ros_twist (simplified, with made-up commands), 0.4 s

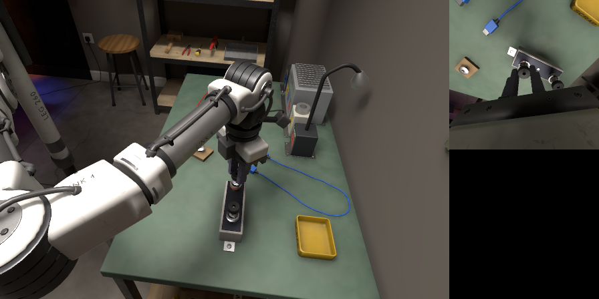R 689 152 960, 0 0 -100, 80 -60 0, 23. Base. Camera 782 -235 1408, -22 69 -69, 94 35 4

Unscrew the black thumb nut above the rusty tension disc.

twist: {linear: {x: 0.000, y: 0.000, z: 0.000}, angular: {x: 0.00, y: 0.00, z: -1.50}}
gripper: {position: 0.038}
cmd_vel: {linear: {x: 0.000, y: 0.000}, angular: {z: 0.000}}
